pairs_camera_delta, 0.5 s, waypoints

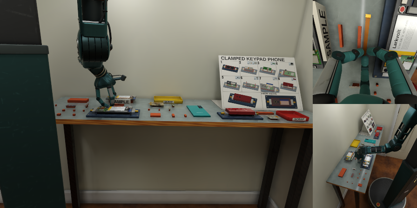R -227 4 963, 15 94 29, -40 33 -85, 10, tips 0 -12 151, 12 7 153, -12 7 152. Base. Camera 296, 3 -96 -28

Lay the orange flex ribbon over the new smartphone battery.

position x=-2 y=+16 z=+8 rotation rx=-0.3 ry=-2.5 rz=-0.7 grip=+5 thumb thumb_x=+0 thumb_y=-5 thumb_z=+2 index index_x=+1 index_y=+0 index_z=+0 middle middle_x=-2 middle_y=+2 middle_z=+1 | base forward=+0 left=+0 turn_left=+0.0
